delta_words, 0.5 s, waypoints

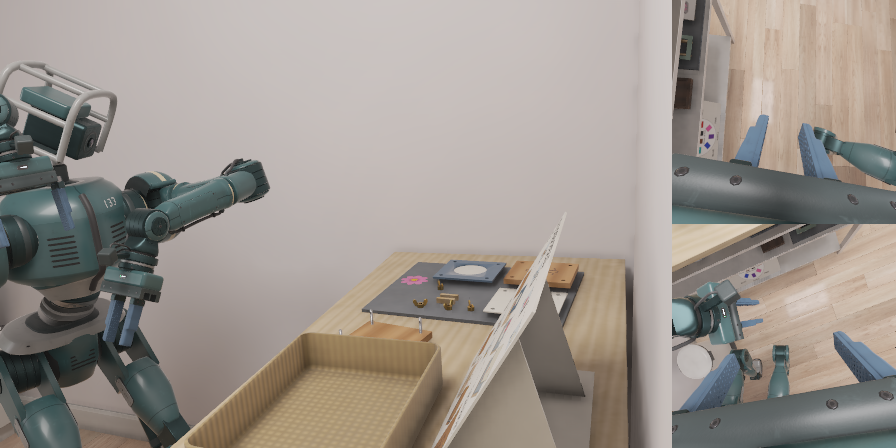R -525 204 1027, 21 97 -14, -53 -1 -85, 110. L -429 414 1050, -28 88 -40, -83 -1 55, 36. Base. Camera 493, -2 22 97, 100 9 0

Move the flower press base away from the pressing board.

R right 0 L right 0 B520499529
